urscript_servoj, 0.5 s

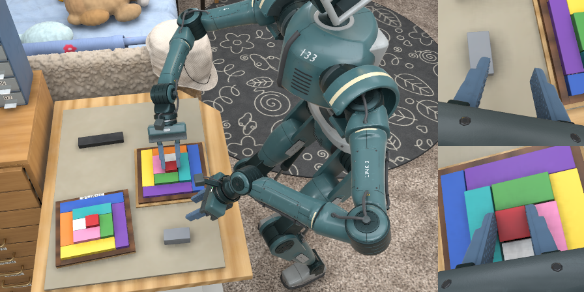R joints 65 33 -84 93 -95 48 -26, 485 -7 59, 11 61 -79, 98 -18 0, 34. L joints 70 66 -90 123 -132 45 40, 473 196 105, 56 -33 -76, -51 -86 0, 48. Torso joints 341. Base. Camera 638 885 1163, -21 -62 -75, -95 32 0
servoj([1.1379, 0.5756, -1.4672, 1.6189, -1.6591, 0.8361, -0.4616]) # right
rq_move(176) # right
servoj([1.2134, 1.1495, -1.5631, 2.1385, -2.3067, 0.7884, 0.6920]) # left
rq_move(144) # left
set_torso([0.341])
set_base([0.000, 0.000, 0.0000])

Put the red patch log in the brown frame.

servoj([1.1365, 0.5756, -1.4677, 1.6186, -1.6604, 0.8346, -0.4620]) # right
rq_move(151) # right
